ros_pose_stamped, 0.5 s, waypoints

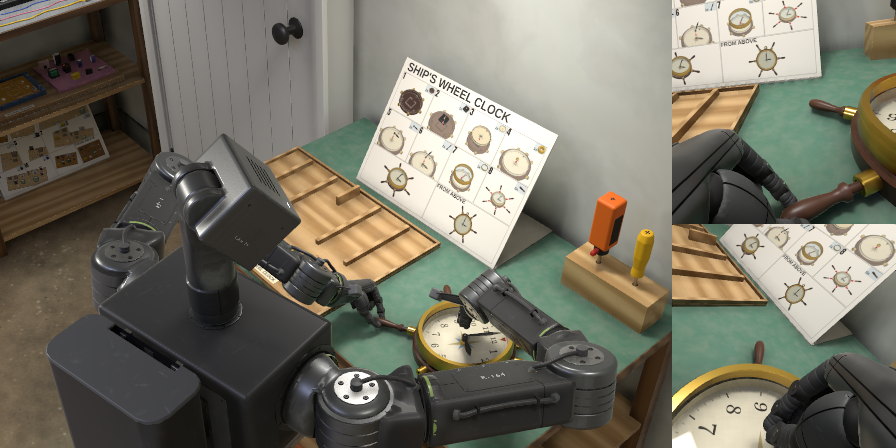R 551 -102 863, -6 20 -98, 95 31 1, 0, tips 14 41 103, 20 45 105, 5 37 102, -9 37 47, -18 35 42. L 503 52 818, 12 -50 -86, -97 -24 0, 4, tips 14 -26 105, 13 -49 106, 6 -37 56, -8 -34 50, -18 -34 45. Base. Camera -530 -652 2054, 61 48 -63, 61 -79 -1
right_pose: {position: {x: 0.5509, y: -0.1023, z: 0.8628}, orientation: {x: -0.585, y: -0.804, z: -0.064, w: 0.082}}
right_gripper: {position: 0.0000}
right_thumb: {thumb_x: 0.0140, thumb_y: 0.0406, thumb_z: 0.1033}
right_index: {index_x: 0.0195, index_y: 0.0455, index_z: 0.1052}
right_middle: {middle_x: 0.0049, middle_y: 0.0367, middle_z: 0.1021}
right_ring: {ring_x: -0.0087, ring_y: 0.0367, ring_z: 0.0472}
right_little: {little_x: -0.0182, little_y: 0.0351, little_z: 0.0422}
left_pose: {position: {x: 0.5031, y: 0.0522, z: 0.8180}, orientation: {x: 0.758, y: -0.596, z: 0.209, w: 0.164}}
left_gripper: {position: 0.0043}
left_thumb: {thumb_x: 0.0139, thumb_y: -0.0262, thumb_z: 0.1050}
left_index: {index_x: 0.0131, index_y: -0.0492, index_z: 0.1059}
left_middle: {middle_x: 0.0057, middle_y: -0.0369, middle_z: 0.0564}
left_ring: {ring_x: -0.0083, ring_y: -0.0344, ring_z: 0.0505}
left_little: {little_x: -0.0181, little_y: -0.0341, little_z: 0.0454}
base: {forward: 0.0000, left: 0.0000, turn_left: 0.000}

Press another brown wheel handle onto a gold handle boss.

right_pose: {position: {x: 0.5504, y: -0.1022, z: 0.8542}, orientation: {x: -0.585, y: -0.804, z: -0.061, w: 0.084}}
right_gripper: {position: 0.0004}
right_thumb: {thumb_x: 0.0139, thumb_y: 0.0532, thumb_z: 0.0978}
right_index: {index_x: 0.0184, index_y: 0.0384, index_z: 0.1024}
right_middle: {middle_x: 0.0044, middle_y: 0.0350, middle_z: 0.1015}
right_ring: {ring_x: -0.0088, ring_y: 0.0368, ring_z: 0.0471}
right_little: {little_x: -0.0179, little_y: 0.0352, little_z: 0.0420}
left_pose: {position: {x: 0.5044, y: 0.0476, z: 0.8174}, orientation: {x: 0.763, y: -0.594, z: 0.202, w: 0.157}}
left_gripper: {position: 0.0000}
left_thumb: {thumb_x: 0.0145, thumb_y: -0.0352, thumb_z: 0.1020}
left_index: {index_x: 0.0141, index_y: -0.0402, index_z: 0.1029}
left_middle: {middle_x: 0.0057, middle_y: -0.0369, middle_z: 0.0565}
left_ring: {ring_x: -0.0083, ring_y: -0.0344, ring_z: 0.0507}
left_little: {little_x: -0.0181, little_y: -0.0341, little_z: 0.0464}
